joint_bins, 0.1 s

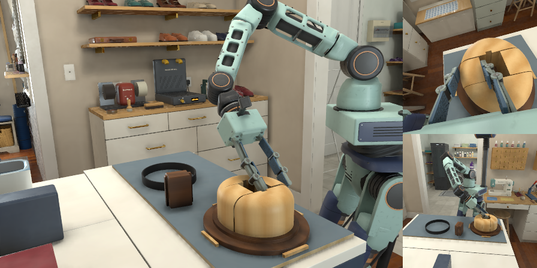R joints 6 58 48 100 14 39 72, 367 418 977, -39 63 -67, 85 53 1, 51. Torso joints 432. Camera 474 1128 1259, 6 -97 -23, -100 -5 -4

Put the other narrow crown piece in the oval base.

128 128 128 128 128 128 129 77 128
